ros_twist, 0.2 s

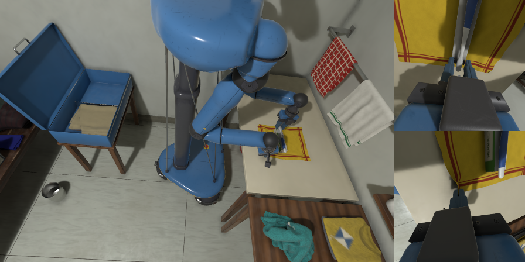R 344 -199 310, 34 21 -92, 94 0 34, 2. L 451 -10 332, 0 0 -100, -100 0 0, 26. Base. Camera -110 -730 1215, 6 58 -81, 99 4 10

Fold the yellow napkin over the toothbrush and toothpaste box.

right_twist: {linear: {x: 0.000, y: 0.000, z: 0.000}, angular: {x: 0.00, y: 0.00, z: 0.00}}
right_gripper: {position: 0.000}
left_twist: {linear: {x: -0.004, y: 0.004, z: 0.022}, angular: {x: -0.01, y: -0.07, z: 0.00}}
left_gripper: {position: 0.026}
cmd_vel: {linear: {x: 0.000, y: 0.000}, angular: {z: 0.00}}
